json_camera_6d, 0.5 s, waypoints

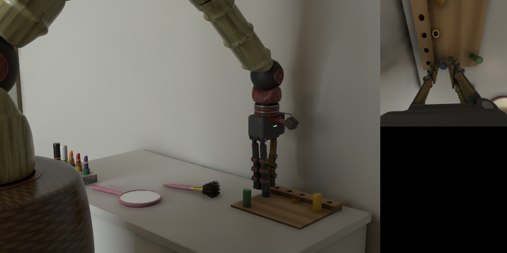R 198 142 1386, 2 98 21, -73 16 -67, 28. Base. Camera 477, -1 -98 -21
{"arm": {"position": [0.198, 0.142, 1.386], "rotation": [0.688, 0.136, -0.713, -0.725, 0.161, -0.669], "gripper": 0.028}, "base": [0.000, 0.000, 0.000]}

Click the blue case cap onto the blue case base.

{"arm": {"position": [0.198, 0.142, 1.386], "rotation": [0.688, 0.137, -0.712, -0.725, 0.161, -0.669], "gripper": 0.000}, "base": [0.000, 0.000, 0.000]}
